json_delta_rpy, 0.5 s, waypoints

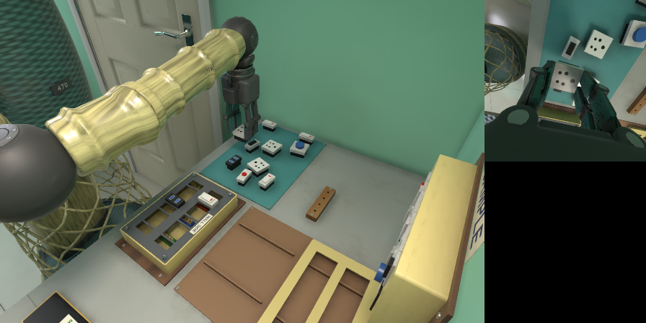R 661 126 888, 1 0 -100, 97 -26 1, 43. Camera 924 -485 1321, -31 70 -64, 93 37 -4

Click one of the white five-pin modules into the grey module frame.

{"arm": {"position": {"x": -7.1, "y": -202.8, "z": 0.8}, "rotation": {"roll": -0.3, "pitch": 0.3, "yaw": 0.0}, "grip": 0.30}}
